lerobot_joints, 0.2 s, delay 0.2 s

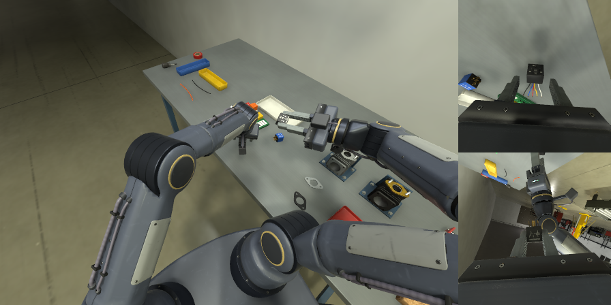R joints 3 -28 -48 126 51 62 -138, 317 -351 259, 84 48 -24, -54 75 -39, 27. L joints -55 72 -2 56 -25 47 32, 472 -316 44, 34 -24 -91, 57 82 0, 58. Torso joints 442. Camera 38 -36 628, 54 -27 -80, -45 -89 0
{"right_j1.pos": 3.5, "right_j2.pos": -27.7, "right_j3.pos": -47.6, "right_j4.pos": 125.6, "right_j5.pos": 51.1, "right_j6.pos": 62.1, "right_j7.pos": -138.3, "right_grip.pos": 25, "left_j1.pos": -54.6, "left_j2.pos": 72.3, "left_j3.pos": -1.5, "left_j4.pos": 55.7, "left_j5.pos": -24.7, "left_j6.pos": 46.6, "left_j7.pos": 32.1, "left_grip.pos": 53, "t1.pos": 442.4}

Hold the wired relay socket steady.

{"right_j1.pos": 3.5, "right_j2.pos": -27.7, "right_j3.pos": -47.6, "right_j4.pos": 125.6, "right_j5.pos": 51.1, "right_j6.pos": 62.1, "right_j7.pos": -138.3, "right_grip.pos": 0, "left_j1.pos": -54.9, "left_j2.pos": 73.9, "left_j3.pos": -2.7, "left_j4.pos": 57.0, "left_j5.pos": -25.2, "left_j6.pos": 43.5, "left_j7.pos": 34.0, "left_grip.pos": 53, "t1.pos": 442.4}
